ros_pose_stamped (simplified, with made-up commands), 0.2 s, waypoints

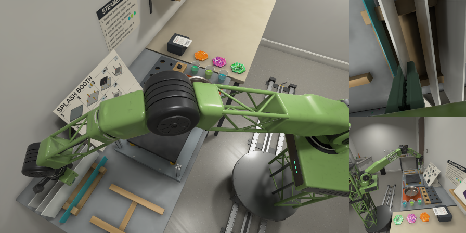R 1078 290 87, 0 0 -100, 95 -30 0, 2. Base. Camera 646 458 938, 5 -53 -84, -99 -12 2
pose: {position: {x: 1.0783, y: 0.2895, z: 0.0872}, orientation: {x: 0.807, y: 0.590, z: 0.002, w: 0.001}}
gripper: {position: 0.0020}
base: {forward: 0.0000, left: 0.0000, turn_left: 0.000}

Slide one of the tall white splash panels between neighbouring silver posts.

pose: {position: {x: 1.0786, y: 0.2891, z: 0.1324}, orientation: {x: 0.807, y: 0.590, z: 0.002, w: 0.002}}
gripper: {position: 0.0002}
base: {forward: 0.0000, left: -0.0002, turn_left: 0.000}
